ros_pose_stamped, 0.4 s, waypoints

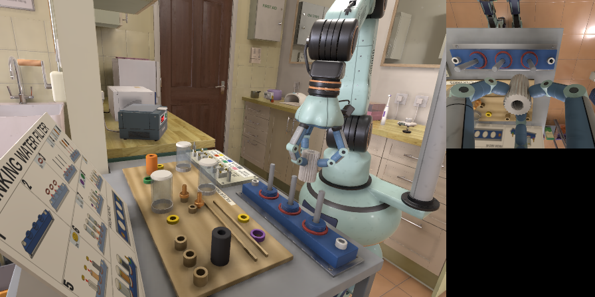R 288 130 189, 0 -1 -100, 52 86 -1, 32, tips 0 -28 133, 18 11 131, -19 12 131. Base. Camera 719 475 382, -49 -82 -31, -87 50 6
pose: {position: {x: 0.2880, y: 0.1304, z: 0.1895}, orientation: {x: 0.268, y: 0.963, z: -0.004, w: 0.001}}
gripper: {position: 0.0318}
thumb: {thumb_x: 0.0000, thumb_y: -0.0278, thumb_z: 0.1327}
index: {index_x: 0.0184, index_y: 0.0114, index_z: 0.1315}
middle: {middle_x: -0.0189, middle_y: 0.0118, middle_z: 0.1313}
base: {forward: 0.0000, left: 0.0000, turn_left: 0.000}

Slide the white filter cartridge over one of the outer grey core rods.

pose: {position: {x: 0.2715, y: 0.1642, z: 0.1807}, orientation: {x: 0.268, y: 0.963, z: -0.002, w: -0.003}}
gripper: {position: 0.0178}
thumb: {thumb_x: 0.0000, thumb_y: -0.0208, thumb_z: 0.1295}
index: {index_x: 0.0114, index_y: 0.0074, index_z: 0.1275}
middle: {middle_x: -0.0121, middle_y: 0.0067, middle_z: 0.1272}
